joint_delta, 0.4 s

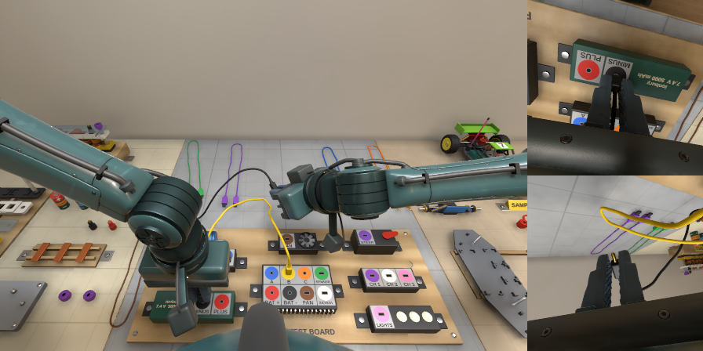R joints 89 40 -108 123 31 -47 71, 472 -32 911, 60 47 -65, -62 79 0, 10. L joints 111 29 -125 134 87 -60 100, 289 103 866, 0 -1 -100, 0 100 -1, 10. Torso joints 362. Base. Head 0 43. Camera 112 0 1295, 73 0 -68, 0 -100 0

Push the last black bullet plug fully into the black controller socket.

R500499500498502501499490 L485495490494479506508490 B500500500
